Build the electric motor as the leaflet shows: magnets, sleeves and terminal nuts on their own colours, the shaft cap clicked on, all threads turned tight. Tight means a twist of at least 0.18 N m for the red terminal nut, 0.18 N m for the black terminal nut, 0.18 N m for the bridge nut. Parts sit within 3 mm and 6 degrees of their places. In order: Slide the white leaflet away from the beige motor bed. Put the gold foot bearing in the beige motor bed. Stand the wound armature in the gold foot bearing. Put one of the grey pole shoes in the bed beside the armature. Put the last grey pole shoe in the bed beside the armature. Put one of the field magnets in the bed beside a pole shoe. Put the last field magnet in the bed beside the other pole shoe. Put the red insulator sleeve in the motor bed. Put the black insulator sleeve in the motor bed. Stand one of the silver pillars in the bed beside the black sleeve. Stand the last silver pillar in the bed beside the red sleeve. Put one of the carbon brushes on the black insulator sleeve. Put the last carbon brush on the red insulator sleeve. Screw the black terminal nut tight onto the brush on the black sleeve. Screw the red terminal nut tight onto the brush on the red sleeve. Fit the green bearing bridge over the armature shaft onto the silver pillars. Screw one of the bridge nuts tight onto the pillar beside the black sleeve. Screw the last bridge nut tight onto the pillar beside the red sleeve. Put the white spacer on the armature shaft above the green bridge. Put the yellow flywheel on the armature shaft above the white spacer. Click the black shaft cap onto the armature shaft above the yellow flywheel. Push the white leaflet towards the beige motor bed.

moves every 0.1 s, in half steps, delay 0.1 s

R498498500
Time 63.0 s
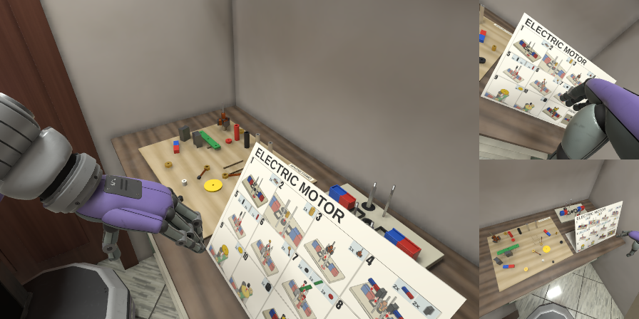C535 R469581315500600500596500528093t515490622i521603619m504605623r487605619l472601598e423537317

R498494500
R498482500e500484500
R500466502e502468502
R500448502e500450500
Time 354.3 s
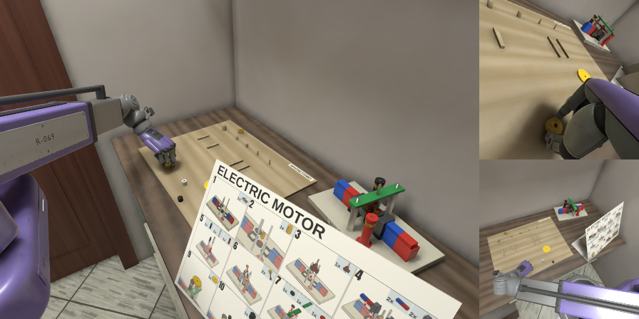C535 R434641449500600500592500460005t515530622i516564623m506535584r492531576l482532568e405584433

Rt501514496m501498496r500499496l501499496
Rm500499496r500499496l501499496
R500484498m500499496r500499496l501500496
R502460498i502488497m500499496r500499496l501500497
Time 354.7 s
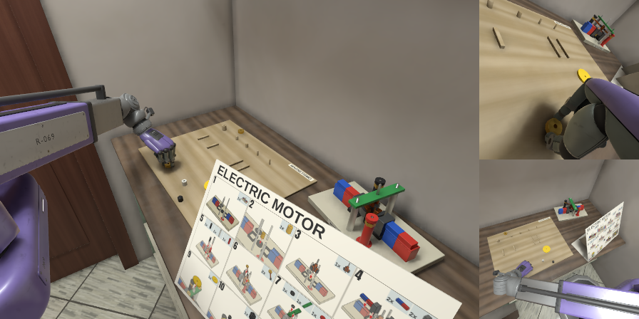C535 R434641449500600500592500460004t515529622i516562622m507533579r492529572l483530562e405584433

R509434496t502516495m500499496r500499496l500500497
R520420490i501488497m500499496r500499496
R538418483
R556424474m500500497r500500497l500501499
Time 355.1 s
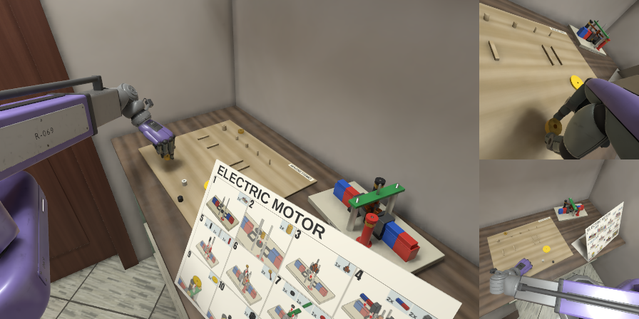C535 R435631449500600500592500460003t515529622i516562622m507531574r492528567l483530558e407575432

R573434469
R586442464
R593452461m500501498r500501498
R600460458
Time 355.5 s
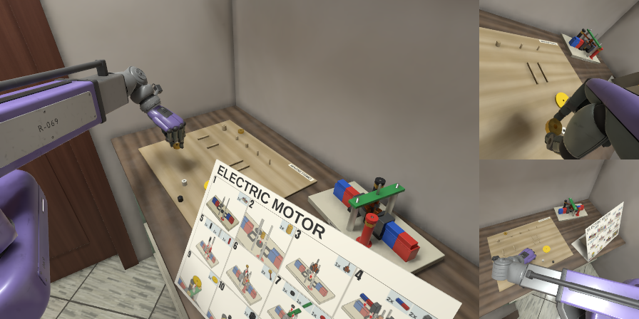C535 R448618444499600500592501460003t515529622i516562622m507532572r492528565l483531557e417564427

R606466455
R611472452
R615476451
R618480449
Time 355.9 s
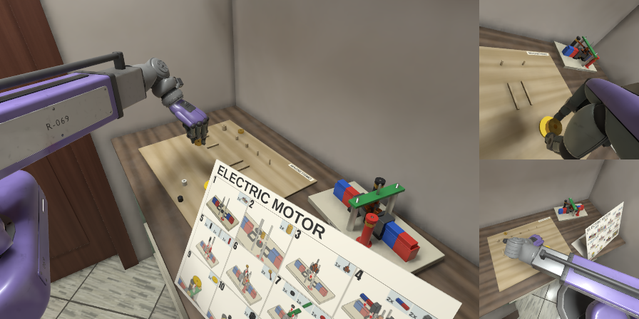C535 R468611436499600500592501460004t515529622i516562622m507532570r492529564l483531557e434558419

R624484449
R626488447
R627492445
R631492444
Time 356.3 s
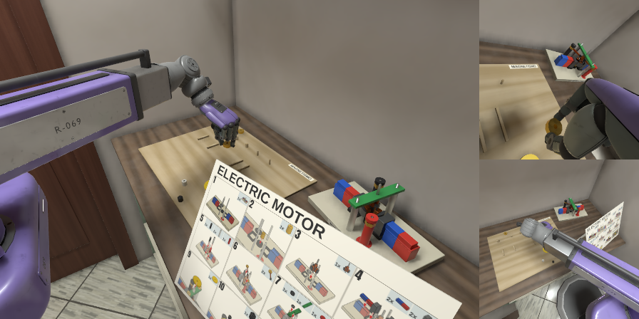C535 R491608426499600500592501460004t515529622i516562622m507532570r492529564l483531557e453556412

R633496444
R635498443
R635498443
R640498441
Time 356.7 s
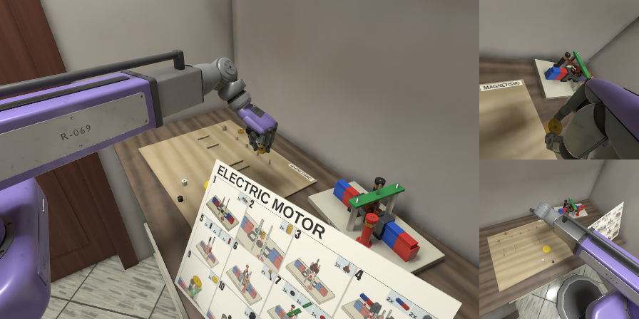C535 R516607416499600500592501460004t515529622i516562622m507532570r492529564l483531557e474555404

R640498441
R638500441t503516495r500500498
R637498443
R637498443
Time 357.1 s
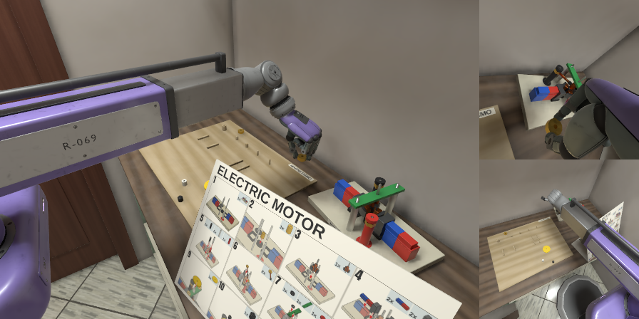C535 R543607405499600500592501460004t515529622i516562622m507532570r492529564l483531557e497555396

R639498443
R640498441
R637498443
R631498446
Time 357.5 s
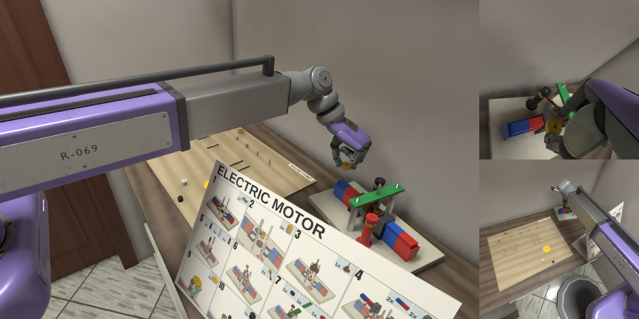C535 R569607394499600500592501460004t516529622i516562622m507532570r492529564l483531557e521555388

R615498453
R589498462
R556498476
R525498488
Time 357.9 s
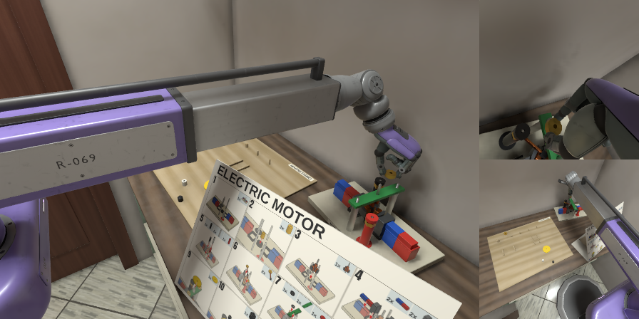C535 R591607385499600500592501460004t516529622i516562622m507532570r492529564l483531557e542556382

hold
hold
hold
hold
hold
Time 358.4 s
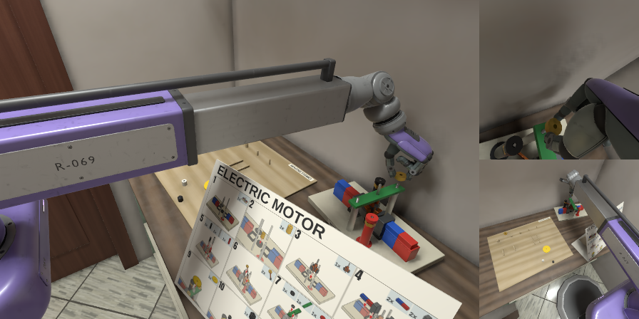C535 R595607384500600500592500460004t516529622i516562622m507532570r492529564l483531557e545556380

R498498502
hold
hold
R500498498
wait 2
R499506496
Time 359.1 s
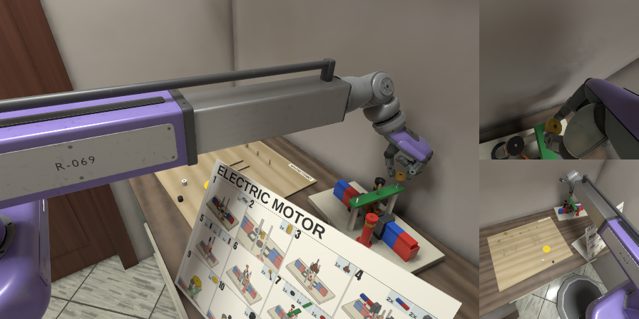C535 R595607384500600500592500460004t516529622i516562622m507532570r492529564l483531557e545556381

R501512494502502500500
R501510494
hold
hold
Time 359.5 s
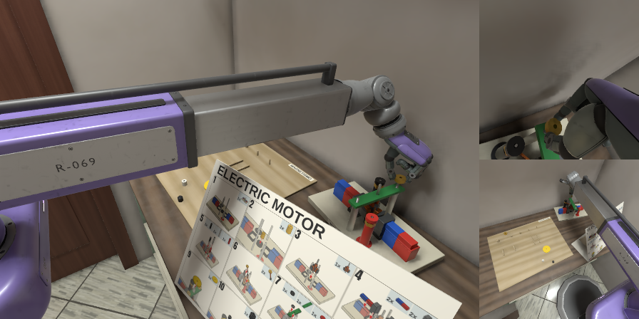C535 R595609383500600501591501459004t516529622i516562622m507532570r492529564l483531557e545557380

R498498498
hold
hold
R499498496
Rt501516494i502489497
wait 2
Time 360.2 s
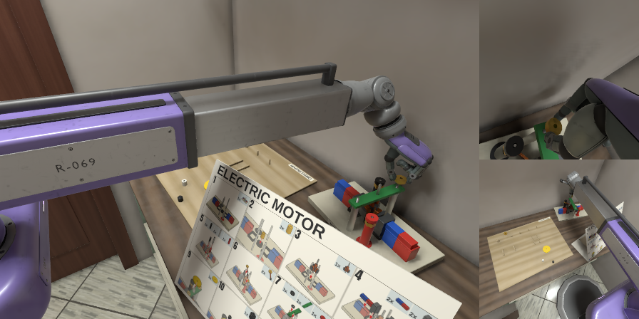C535 R595609383500600501591501459003t516530622i516563622m507532570r492529564l483531557e545558380

Rt501514496i502486497
hold
R496498501498500498500
R493496503499500496500
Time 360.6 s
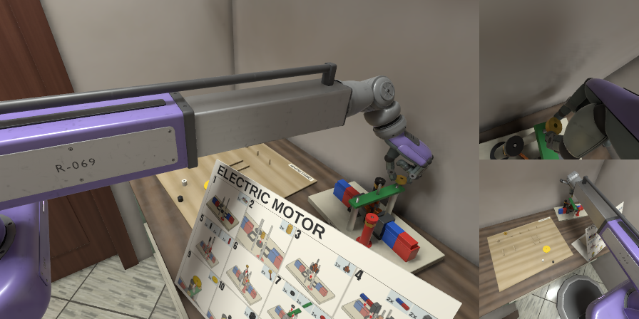C535 R595609383500600501591501459003t515530622i516563622m507532570r492529564l483531557e545558380

R493498503499500496500
hold
hold
hold
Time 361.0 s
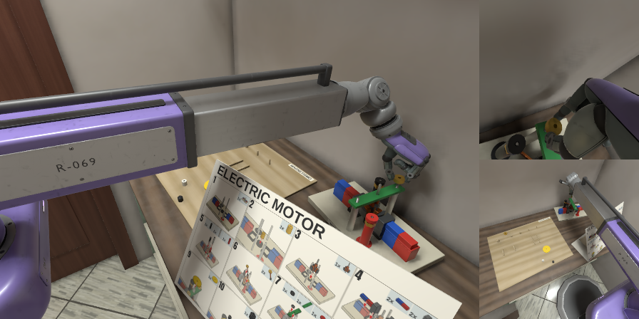C535 R594609384502600500591498459004t515529622i516563622m507532570r492529564l483531557e544558381

hold
R500500498
R503504496500498500500
R503506496
R501508496
R498508498
